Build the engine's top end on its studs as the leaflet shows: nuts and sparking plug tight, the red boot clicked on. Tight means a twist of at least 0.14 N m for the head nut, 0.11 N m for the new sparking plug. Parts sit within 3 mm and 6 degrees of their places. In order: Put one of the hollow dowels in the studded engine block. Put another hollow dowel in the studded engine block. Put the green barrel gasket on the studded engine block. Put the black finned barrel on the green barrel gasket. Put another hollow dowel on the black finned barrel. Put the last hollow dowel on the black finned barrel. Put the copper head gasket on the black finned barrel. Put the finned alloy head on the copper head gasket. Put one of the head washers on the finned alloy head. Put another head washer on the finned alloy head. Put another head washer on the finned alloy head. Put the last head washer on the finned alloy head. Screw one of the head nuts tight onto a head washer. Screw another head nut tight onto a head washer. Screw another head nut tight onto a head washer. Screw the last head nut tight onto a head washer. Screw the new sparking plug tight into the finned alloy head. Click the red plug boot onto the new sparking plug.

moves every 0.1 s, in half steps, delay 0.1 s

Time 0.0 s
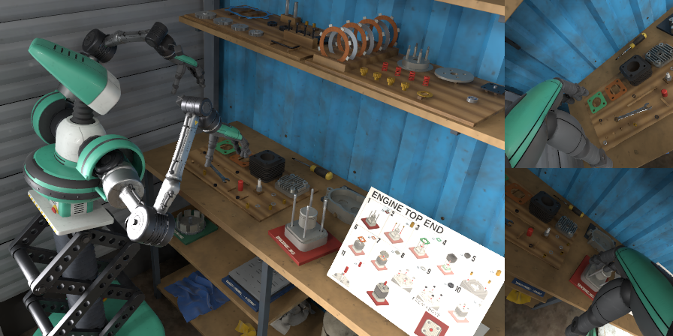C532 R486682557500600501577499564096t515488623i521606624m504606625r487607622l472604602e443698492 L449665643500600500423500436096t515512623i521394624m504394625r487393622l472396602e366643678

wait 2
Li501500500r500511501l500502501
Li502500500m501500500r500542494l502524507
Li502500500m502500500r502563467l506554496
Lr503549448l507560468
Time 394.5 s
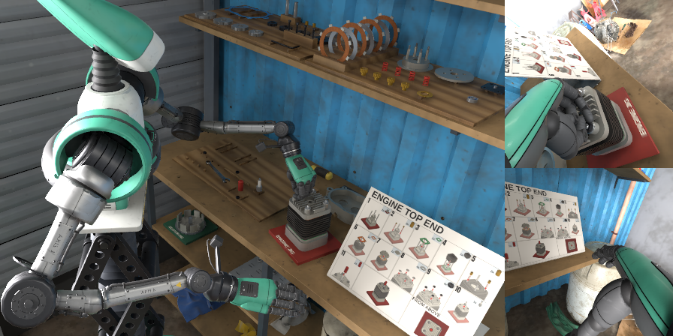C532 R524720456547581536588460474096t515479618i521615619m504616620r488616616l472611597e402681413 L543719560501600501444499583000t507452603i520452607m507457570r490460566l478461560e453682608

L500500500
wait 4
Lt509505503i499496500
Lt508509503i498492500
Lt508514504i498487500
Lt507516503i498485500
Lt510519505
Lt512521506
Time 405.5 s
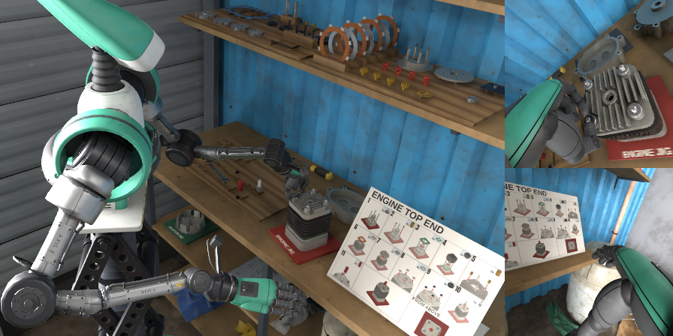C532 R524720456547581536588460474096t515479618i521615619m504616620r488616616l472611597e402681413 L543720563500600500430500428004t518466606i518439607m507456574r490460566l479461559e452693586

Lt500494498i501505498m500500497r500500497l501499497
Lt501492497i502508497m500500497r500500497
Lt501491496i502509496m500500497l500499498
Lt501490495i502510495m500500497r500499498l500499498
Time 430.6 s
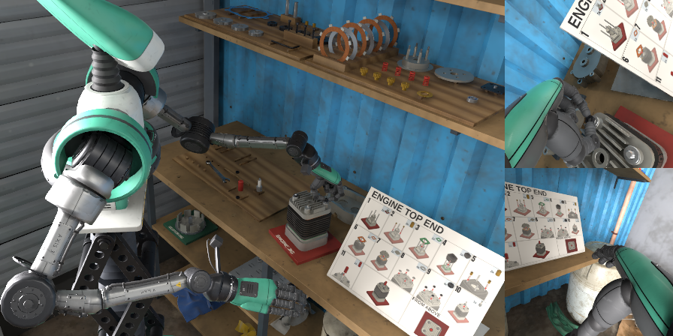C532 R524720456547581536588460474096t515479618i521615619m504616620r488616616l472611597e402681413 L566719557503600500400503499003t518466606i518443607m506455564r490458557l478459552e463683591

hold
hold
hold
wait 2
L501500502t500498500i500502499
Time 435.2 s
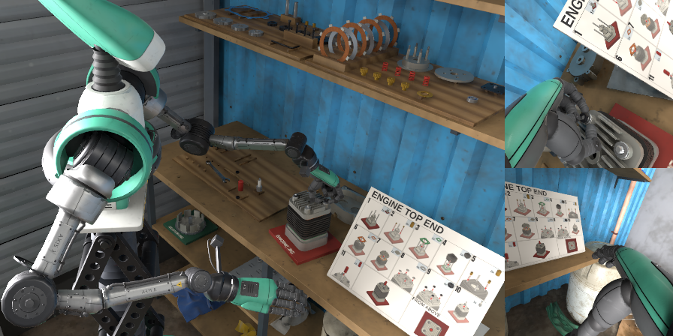C532 R525720456547581536588460474096t515479618i521615619m504616620r488616616l472611597e402681413 L565719554500600500400500499009t517470607i517436608m507456574r490459565l479461560e462684589

L523498515r500500501
L504500526
L503500534
L494502534t495498499
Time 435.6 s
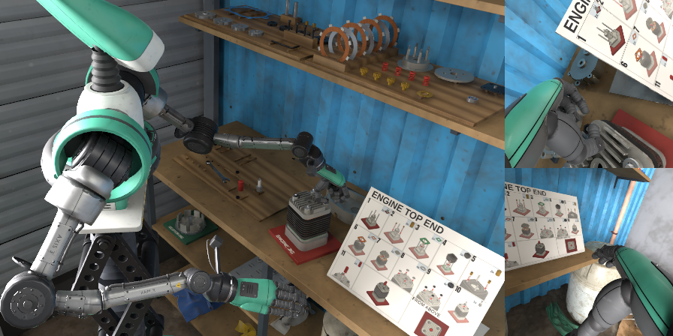C532 R524720455547581536588460474096t515479618i521615619m504616620r488616616l472611597e402681413 L569719555500600499400500500010t522471607i518437608m507456574r490460566l479461560e466681587

L468502527t494497499e475512532
L459504517
L478504493t497498499
L495502478t499500500
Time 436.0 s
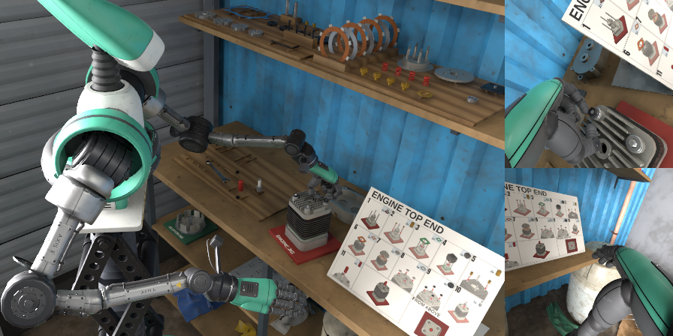C532 R525719456547581536588460474096t515479618i521615619m504616620r488616616l472611597e402680413 L563719559501600500400501499008t517469606i518436608m507456574r490460566l479461560e462683592

L497498469t500501500
L505498469
L531500481
L543498501
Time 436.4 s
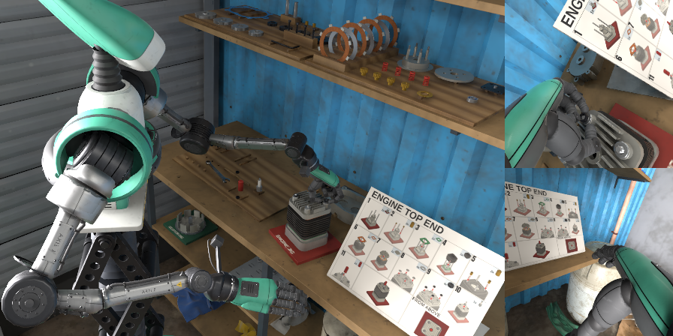C532 R525720456547581536588460474096t515479618i521615619m504616620r488616616l472611597e402680413 L565719554500600500400500499009t517470606i517436608m507456574r490460566l479461560e463684590

L523498517
L505500527
L503502534
L493502532t495498500
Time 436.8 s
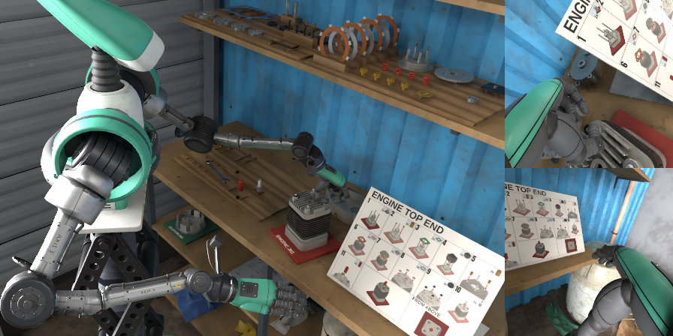C532 R524720455547581536588460474096t515479618i521615619m504616620r488616616l472611597e401680413 L569719556500600499400500500010t523472607i518437608m507456574r490460566l479461560e466681588

L466502529t494498499
L456504522t493497499
L471504509t496498499
Lt499500500
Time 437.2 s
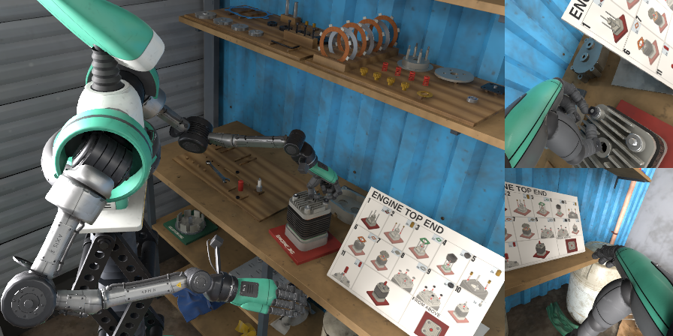C532 R525720456547581536588460474096t515479618i521615619m504616620r488616616l472611597e402680413 L563719560501600500400501499008t517470606i518437608m507456574r490460566l479461560e461684592

L499498496t501500500
hold
hold
L504498489
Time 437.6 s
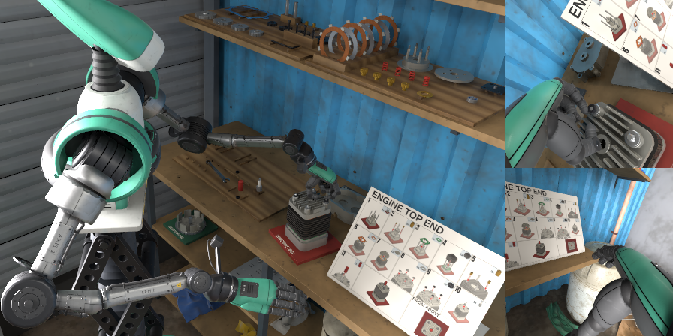C532 R524720456547581536588460474096t515479618i521615619m504616620r488616616l472611597e402680413 L563719559500600500400500499008t517469606i518436608m507456574r490460566l479461560e461684593

L506498479
L502498472
L500498469
L520498478
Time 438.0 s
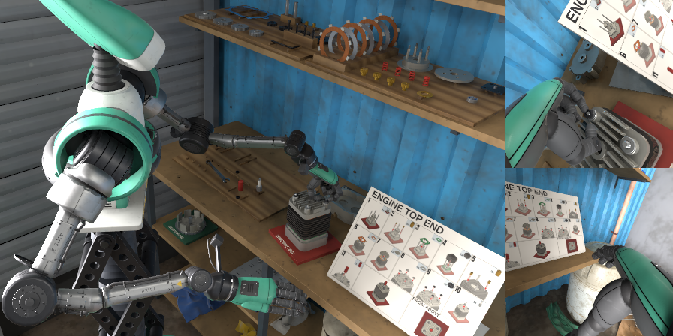C532 R525720456547581536588460474096t515479618i521615619m504616620r488616616l472611597e402680413 L564719556500600500400500499010t518469606i517433609m507456574r490460566l479461560e462684590

L542498491i501504498
L533498511
L509500523
L502500533i500500501
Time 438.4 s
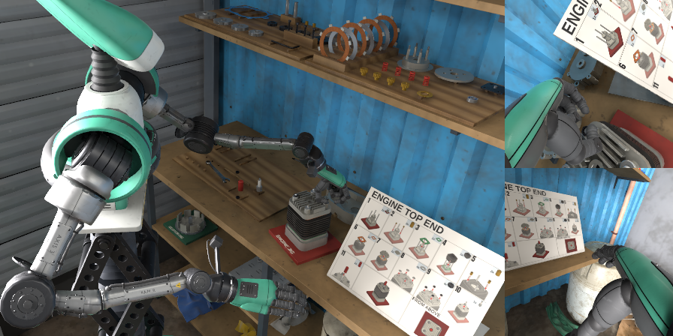C532 R524720455547581536588460474096t515479618i521615619m504616620r488616616l472611597e402680413 L569719555500600499400500500010t521471607i518437607m507456574r490460566l479461560e466681587

L500504534t496498500
L479504531
L457506524t493498499
L465506511t492500499
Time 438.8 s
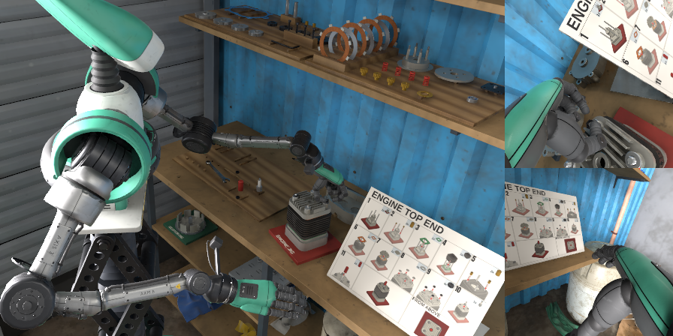C532 R524720455547580536588460474096t515479618i521615619m504616620r488616616l472611597e401680413 L566719557500600500400500499008t522469607i518437608m507456574r490460566l479461560e465682589

L487500488t497500499
L496500474t499501500i500501499
L500500469
L521500475i501503498
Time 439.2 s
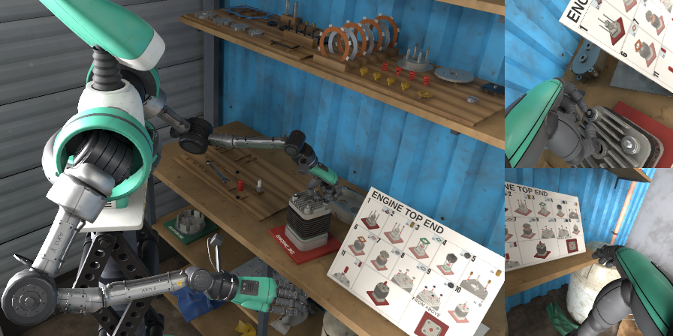C532 R525720456547581536588460474096t515479618i521615619m504616620r488616616l472611597e402680413 L564719557500600500400500498010t517469606i517433609m507456574r490460566l479461560e462684591

L542500491t501500500i501505498
L533498511i500502499
L509498523
L502500530i500499501
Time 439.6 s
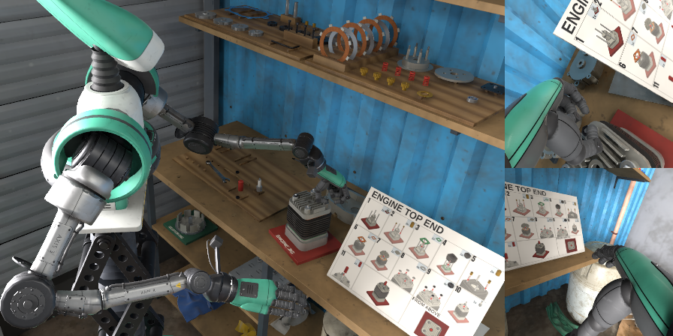C532 R524720455547581536588460474096t515479618i521615619m504616620r488616616l472611597e402680413 L569719555500600500400500499010t520471607i518437607m507456574r490460566l479461560e466681586

L500502534t496498500
L478502529e481508530
L457502524t491497499
L465504511t489499499
